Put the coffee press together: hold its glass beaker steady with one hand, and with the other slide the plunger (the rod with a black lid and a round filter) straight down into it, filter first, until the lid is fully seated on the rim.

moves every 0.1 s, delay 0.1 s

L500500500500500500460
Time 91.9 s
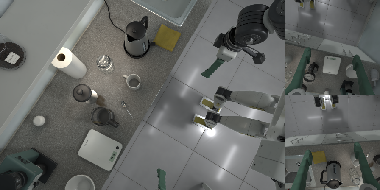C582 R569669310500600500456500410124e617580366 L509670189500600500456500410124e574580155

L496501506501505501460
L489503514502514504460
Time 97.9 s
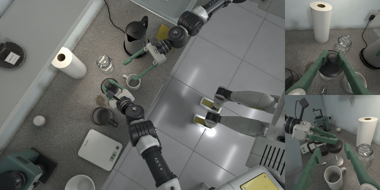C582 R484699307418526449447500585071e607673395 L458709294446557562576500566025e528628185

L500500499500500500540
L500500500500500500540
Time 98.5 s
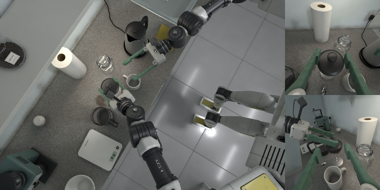C582 R484699307418526449447500585071e607673395 L460707292446557562576500566070e529626182

L521471474500500500540
L520475467501500501540
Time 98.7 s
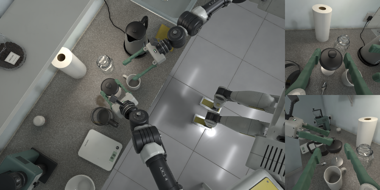C582 R484699307418526449447500585071e607673395 L464700286446557562575500566077e532622174

L517485461502499502540
L512498455504498503534
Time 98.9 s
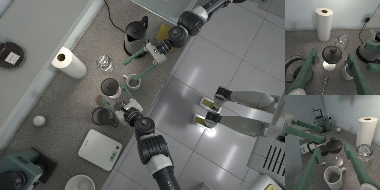C582 R484699307418526449447500585071e607673395 L468697278445555562575500566105e537623164

L508507451505498504500
L506512449505498505500
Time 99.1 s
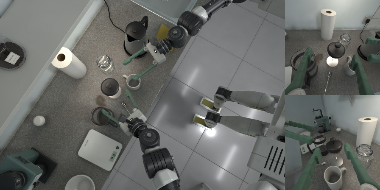C582 R484699307418526449447500585071e607673395 L470698267442551563574500568124e543628153

L505513450505497505500
L504516452505497505500
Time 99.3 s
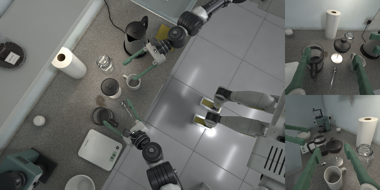C582 R484699307418526449447500585071e607673395 L471701256439547564572501569124e551635143

L501518454506498505500
L495521461505498505500
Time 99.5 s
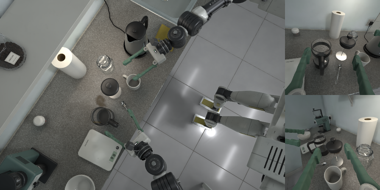C582 R484699307418526449447500585071e607673395 L471705245436541565571500570124e558642135

L491524472504498504500
L488521489503499503500
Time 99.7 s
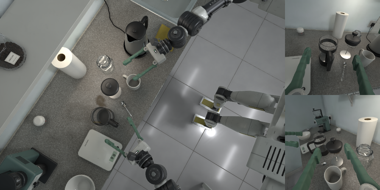C582 R484699307418526449447500585071e607673395 L470708240434538565570500571124e560644133

L488515501503499502500
L493508504
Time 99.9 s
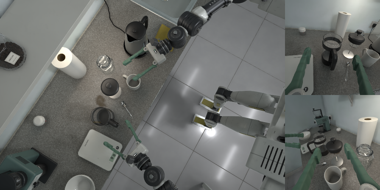C582 R484699307418526449447500585071e607673395 L467714239433535565570500572124e557645136

L498503501
hold
